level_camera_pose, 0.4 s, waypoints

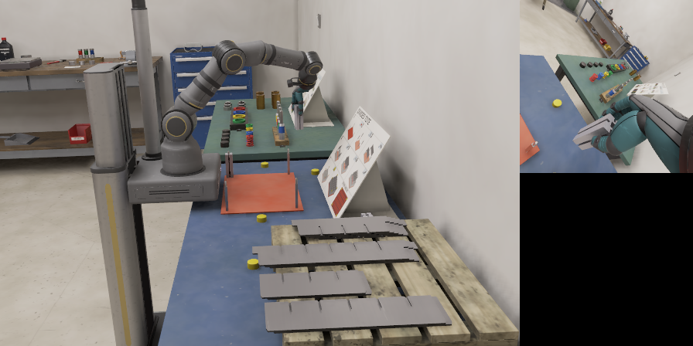R 128 430 1966, 0 100 0, -26 0 97, 21, tips 13 22 104, 20 55 106, 5 55 106. Base. Camera 1444, -1 32 95, 100 3 0
R532607742500600500474500597021t500500500i500500500m500500500 B500500500

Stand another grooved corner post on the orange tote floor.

R521618730499600500495500600006t501513496i499493498m500493498
